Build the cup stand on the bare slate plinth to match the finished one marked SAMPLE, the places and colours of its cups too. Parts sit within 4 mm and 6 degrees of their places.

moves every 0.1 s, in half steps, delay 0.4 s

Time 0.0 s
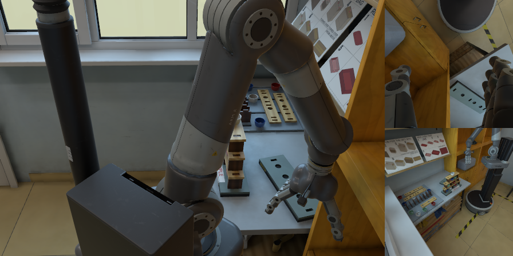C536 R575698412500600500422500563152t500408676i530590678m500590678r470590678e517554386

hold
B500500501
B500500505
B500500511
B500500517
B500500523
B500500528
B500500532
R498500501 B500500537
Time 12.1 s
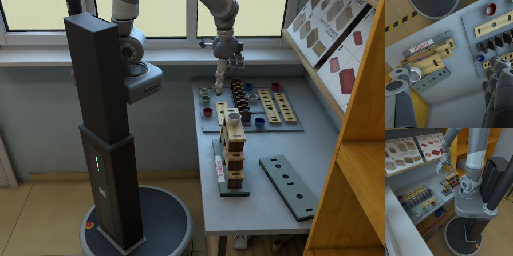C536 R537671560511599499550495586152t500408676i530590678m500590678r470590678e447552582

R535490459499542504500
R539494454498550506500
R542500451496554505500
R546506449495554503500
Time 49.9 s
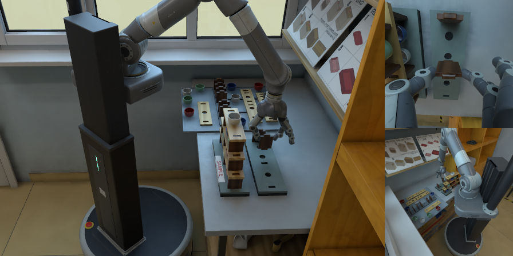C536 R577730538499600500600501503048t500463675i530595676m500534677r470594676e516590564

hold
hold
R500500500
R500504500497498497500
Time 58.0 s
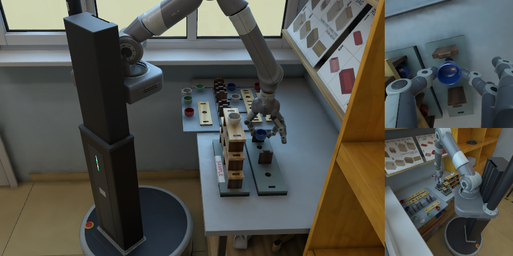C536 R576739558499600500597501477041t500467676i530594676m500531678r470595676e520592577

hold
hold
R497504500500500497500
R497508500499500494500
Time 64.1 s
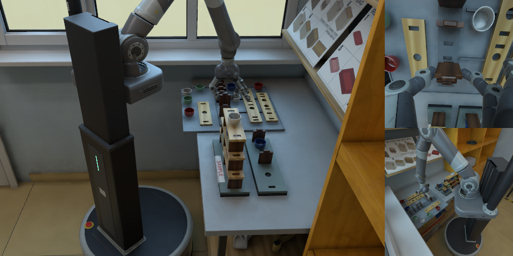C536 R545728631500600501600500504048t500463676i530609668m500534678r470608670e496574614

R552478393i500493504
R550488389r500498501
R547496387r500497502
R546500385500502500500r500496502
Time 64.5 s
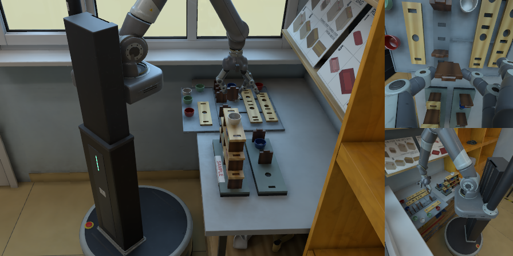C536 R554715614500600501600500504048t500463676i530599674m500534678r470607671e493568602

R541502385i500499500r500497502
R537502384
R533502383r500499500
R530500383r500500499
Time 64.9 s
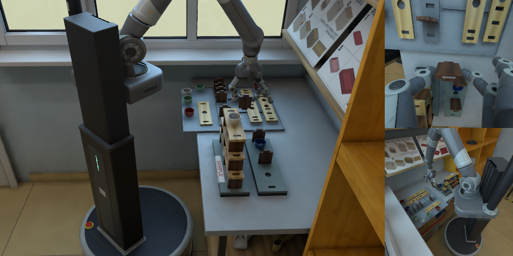C536 R565713589499600501600501504048t500463676i530595676m500534678r470603673e499571591

R527500383498502499500
R524502381r500497501
R520504380r500495502
R515508379
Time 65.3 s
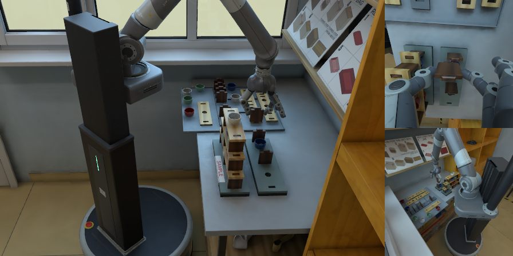C536 R572714562499600501600501504048t500463676i530594676m500534678r470600674e505575579

R511514381
R507522383
R503536384
R500550392
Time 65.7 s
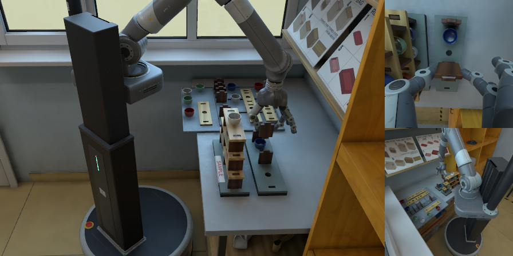C536 R577715535499600501600501503048t500463676i530594676m500534678r470597675e509581567

R499562409
R497566431
R498558455
R498544473
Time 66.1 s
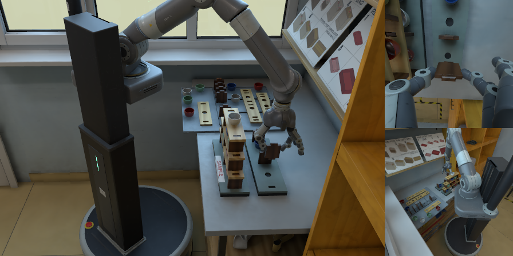C536 R578723510499600501600501503048t500463676i530594676m500534678r470596676e514592552

R499524489
hold
hold
hold
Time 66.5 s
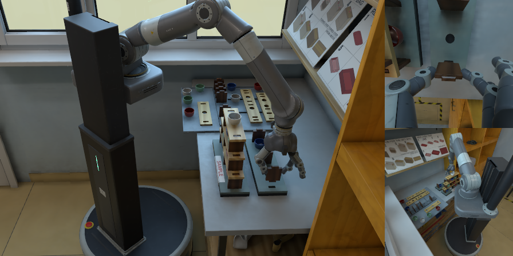C536 R578736498499600501600501503048t500463676i530594676m500534678r470596676e517603544

hold
R502504501497500500500
R500508503496500499500
R500510503
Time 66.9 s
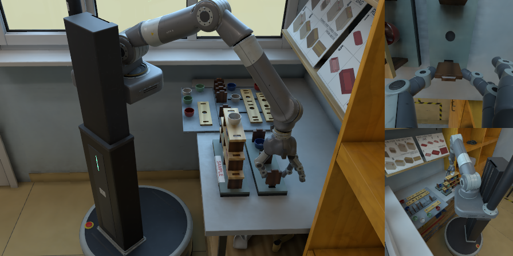C536 R578736498500600501600500503048t500463676i530594676m500534678r470596676e517604543

R500510500
R500510500
R500510500
R500508500
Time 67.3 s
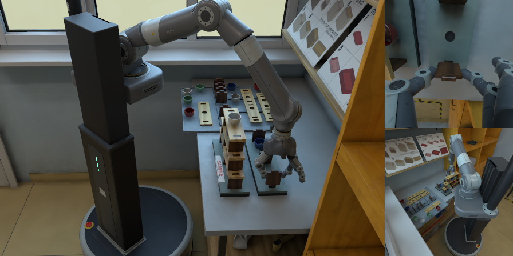C536 R578738498500600499600500503048t500463676i530594676m500534678r470596676e518604544

R500506500
R500504500
hold
hold
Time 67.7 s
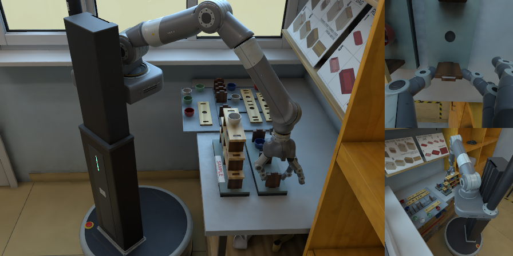C536 R578740498500600499600500503048t500463676i530594676m500534678r470596676e519606544

Rt500514497m500480495r500499501
Rt500506499m500491498
Rt500499500m500501500r500500499
R502496501t500498500m500502500r500500499
R500480503t500497500m500503500
R498462509500502500500t500496500m500503500r500501500
R496448530500510500500t500491500i500513494m500508500r500513494
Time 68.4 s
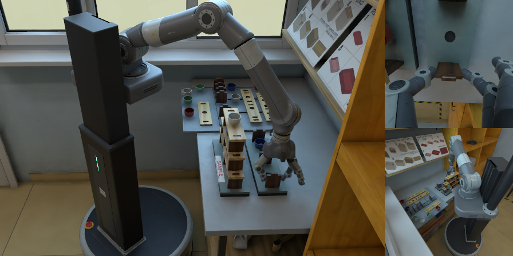C536 R578741498500600499600500503049t500462676i530594676m500535678r470595676e519606544

R493444556500518500500t500496500i500520489m500504500r500516491
R493448582499524502500i500520488r500521488
R491456601500530503500t500501500i500515490r500518488
R489468612502534501500i500512490r500512491
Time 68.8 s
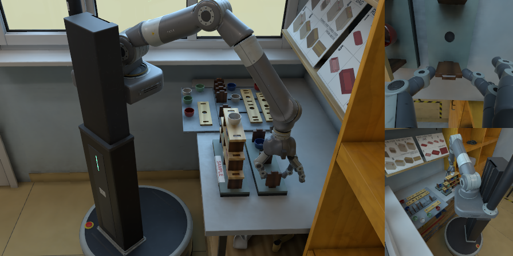C536 R577735499501600499600499501056t500459676i530595676m500538678r470596675e517600547

R487480615502536501500i500509493r500506495
R489490616502536501500r500504496
R490496618502536501500i500503497r500505496
R489500616500534500500i500504496
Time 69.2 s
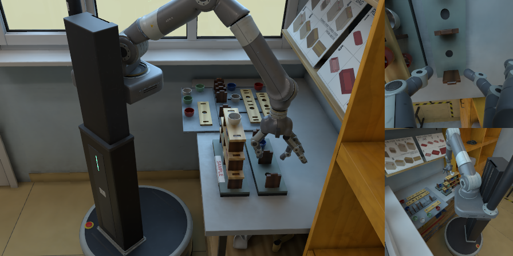C536 R576724519500600498598499480063t500456676i530618663m500542678r470620661e514587563

R487502618500534500500
R489504616502536501500i500503497r500501499
R489506616502536501500
R489506616502536501500
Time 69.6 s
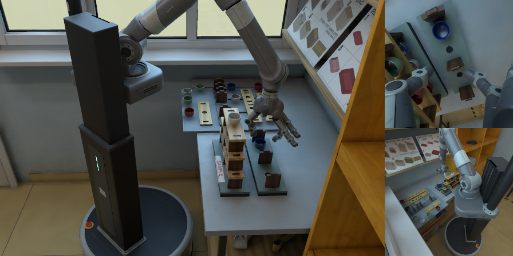C536 R573722545500600499588499453063t500456676i530621660m500542678r470623659e511581580

R487506615500534500500i500503497
R487506618500534500500
R489506616502536501500i500503497
R489506616502536501500i500503497
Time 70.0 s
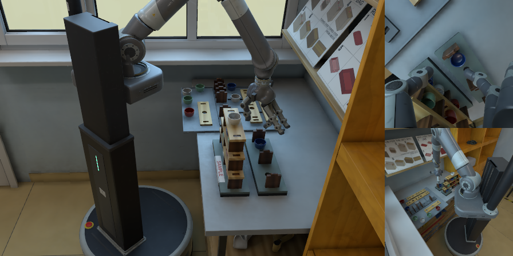C536 R570723571500600499572499431063t500456676i530620661m500542678r470625657e509580597

R489506616500534500500i500506495
R489506616500534500500
R489510616501536498500e476514565
R488514614501536498500e476520565
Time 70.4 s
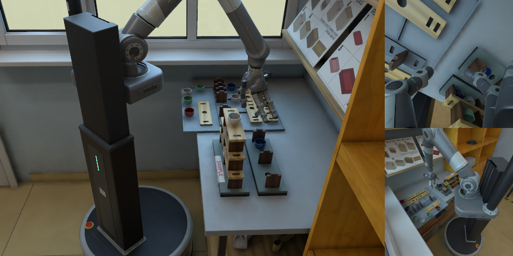C536 R567725597499600499550500413063t500456676i530618663m500542678r470625657e504581614

R488518614500534500500e476528568
R487526615500534500500e478536569
R489534609501534498500
R490542595501528498500
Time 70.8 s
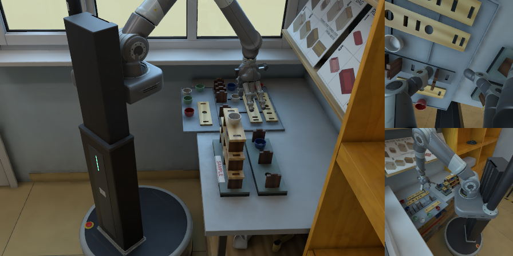C536 R565727623500600499524499403063t500456676i530624658m500542678r470625657e499584630

R491546578501522498500
R493544556501518498500
R497534536501512498500
R500518516
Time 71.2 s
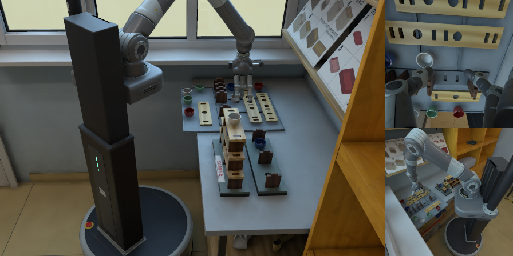C536 R562733648499600499497499400063t500456676i530624657m500542678r470625657e494594645

hold
hold
R498500499
R500502500
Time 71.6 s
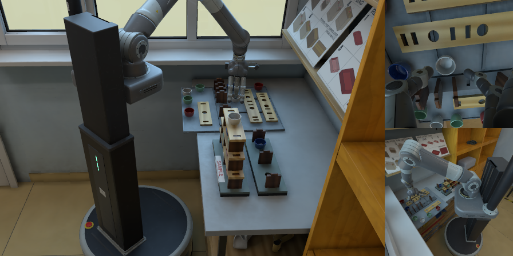C536 R561742659500600499485499401063t500456676i530624657m500542678r470625657e493601651

R502510501502500501500
R502522501t500504500m500496500
R502528501t500505500m500495500
R499526502
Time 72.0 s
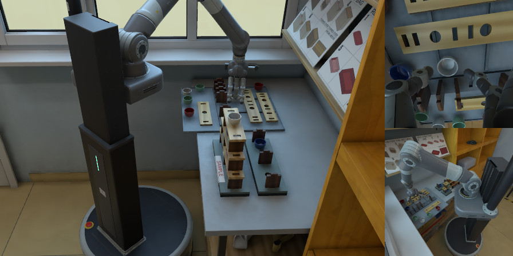C536 R561742659500600499486499401063t500456676i530624657m500542678r470625657e494601651

R500520500t500505500m500495500
R501514498t500505500m500495500
R500508500t500505500m500495500
Rt500505500m500495500
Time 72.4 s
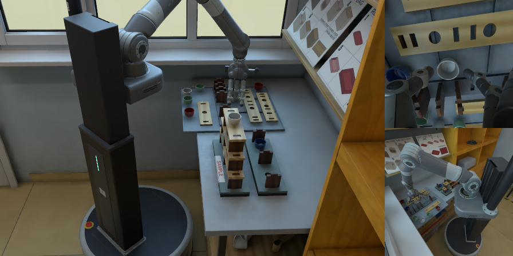C536 R561747660499600500485500401057t500459676i530624657m500539678r470625657e496605652

Rt500505500m500495500
Rt500505500m500495500
Rt500502499m500497499r500499501
Rt500505498i500497502m500491497r500496504
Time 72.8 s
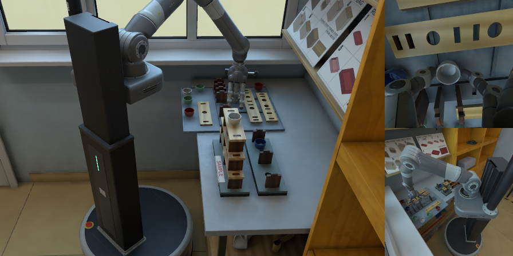C536 R561750660500600500486500401046t500464676i530624657m500533678r470625657e497606652

R500496500t500508498i500493506m500485496r500493506
R501478498t500509498i500492507m500485496r500492507
R501456493500498500500t500510498i500492506r500490508
R502438478500492500500i500492506r500492506
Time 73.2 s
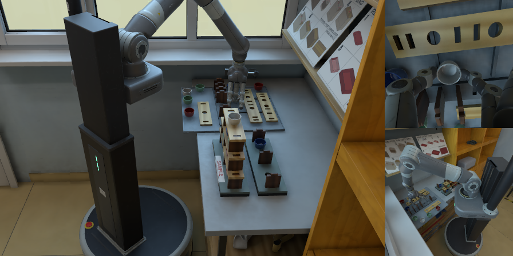C536 R561750660500600500485500401043t500466676i530624657m500532678r470625657e497606652

R504432457500484500500i500492506
R509438428500474500500i500492505r500495503
R514448403499466502500i500492505
R515458389499462502500i500496502
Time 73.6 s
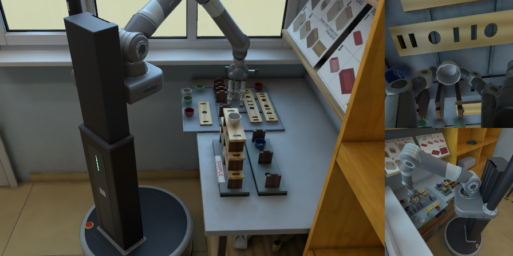C536 R561743658500600500487500401040t500466676i530615665m500530678r470614666e494599649

R514468383500458500500i500495503r500496502
R516478382500458500500i500495503r500494503
R516482382499458502500
R514484380499458502500r500494503
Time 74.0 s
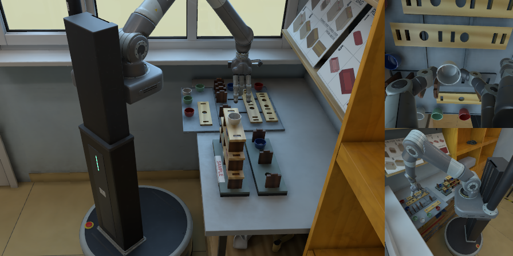C536 R564730641500600500509500400040t500467676i530605671m500530678r470608670e497587636

R515486379499458502500r500494503
R515486379499458502500
R516484382499458502500r500495502
R517488380500456500500
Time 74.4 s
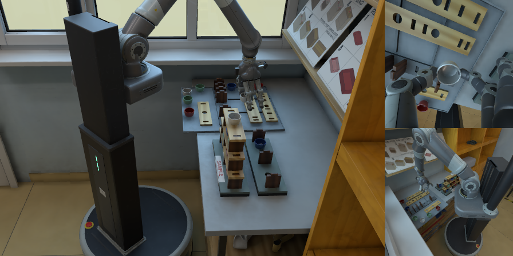C536 R567725614500600500541500409040t500467676i530601674m500530678r470602673e503581618

R515494379500456500500
R515504379498458499500
R516516382498458499500
R513534388500460500500
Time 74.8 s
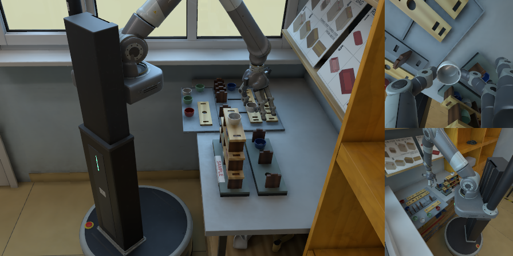C536 R571722588499600500569500428040t500467676i530600674m500530678r470596676e507579600

R513552398500464500500
R510568418498472499500
R508574442498478499500
R505564465498486499500
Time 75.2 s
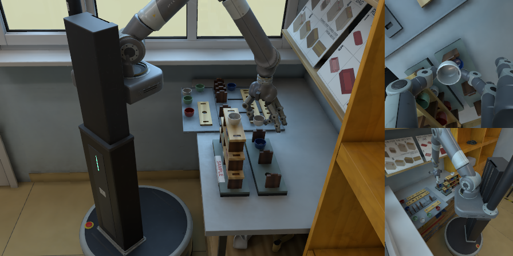C536 R574724561500600500589500455040t500467676i530600674m500530678r470595676e513583583

R502548481498494499500
R499524492500498497500
hold
R500498500500500500500
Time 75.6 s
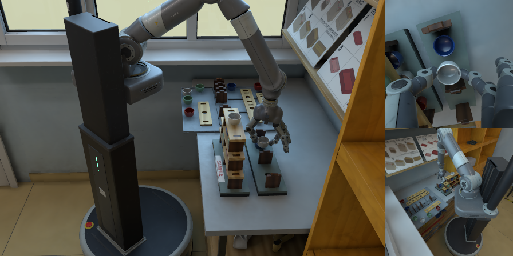C536 R576739544499600500597501474040t500467676i530600674m500530678r470595676e521594571

hold
hold
R499500502
R499502502500500497500
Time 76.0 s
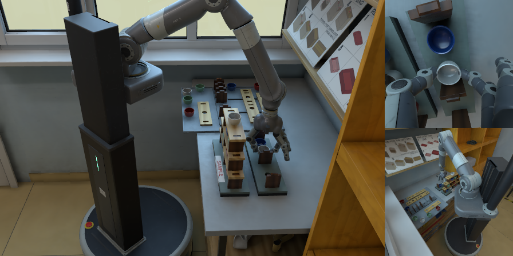C536 R576744542500600500597500476040t500467676i530600674m500530678r470595676e522596569

R500506503
R499510502498498499500
R499512502
R499510502
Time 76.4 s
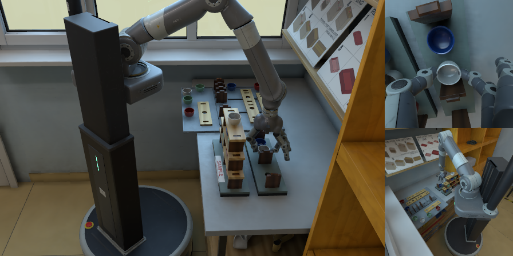C536 R576744542500600500597500476040t500467676i530600674m500530678r470595676e522596569

R500510500
R501508498
R500504500
hold
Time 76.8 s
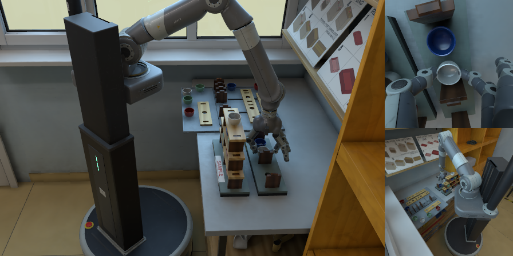C536 R576746543501600499597499477040t500467676i530600674m500530678r470595676e523598569

hold
R500502500t500505499m500492498
R500500500t500501500m500499500
Rt500499500m500501500
Rt500497500m500502500
Rt500496500m500503500
R499496502t500493500i500506497m500508500r500507497
R499476502t500492500i500513491m500509500r500518490
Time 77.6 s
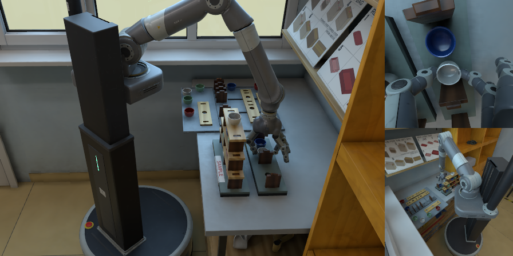C536 R576747543501600499597499477043t500466676i530600674m500532678r470595676e523598569

R497452503i500513492r500520488
R495424506500502500500i500508494r500518488
R490402510500506500500i500515488r500514490
R487386513499508502500r500510493
R483380517499508502500r500506495
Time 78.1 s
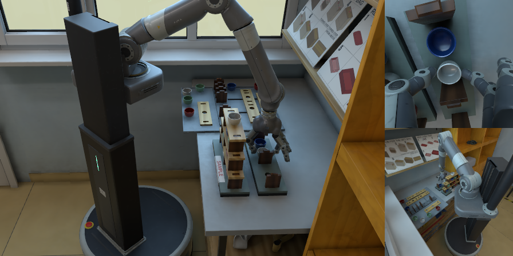C536 R576744543501600499597499477057t500459676i530609670m500539678r470605671e521594570

R480380525499510502500i500508493
R472384531499516504500i500505496r500502498
R459396544499524504500i500504496r500504496
R448412558496530505500i500502498
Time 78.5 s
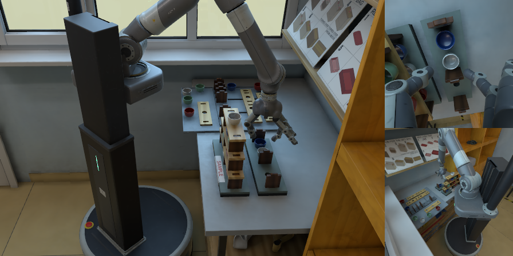C536 R574721545502600498596498473062t500456676i530619662m500541678r470623658e508579577

R435436571495536506500
R426460582495542506500
R420484590497544507500
R418504593497546507500
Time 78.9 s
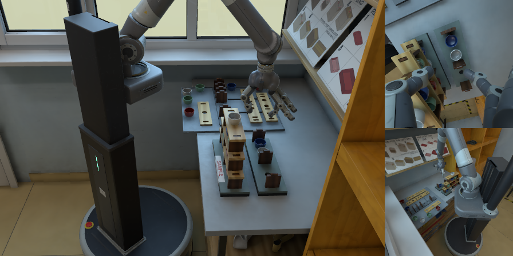C536 R567697553501600497591498459062t500456676i530624658m500541678r470622660e491565586

R419522591497546507500
R420534590497546507500
R420544587497544507500
R422550584499542507500
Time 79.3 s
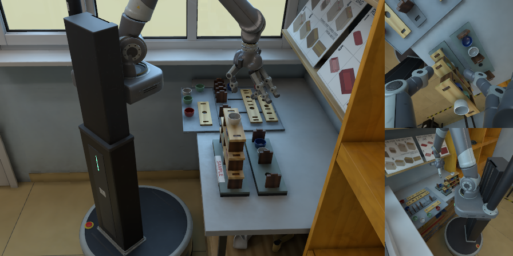C536 R550689572496600494573499432062t500456676i530625657m500541678r470622660e475558593

R428560580499542507500
R433568577501540506500
R436576574501536506500e531518538
R438580568501534506500e542526544
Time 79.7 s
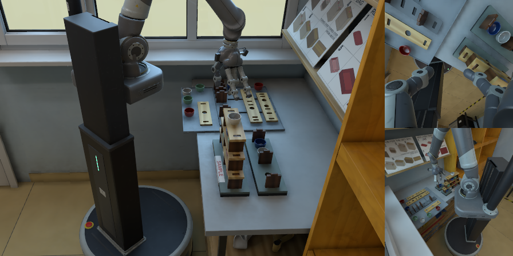C536 R532698592490599493545499411062t500456676i530625657m500541678r470622660e471557598

R443588562502532504500
R448592558503530503500
R453588552503528503500
R459580544503524503500
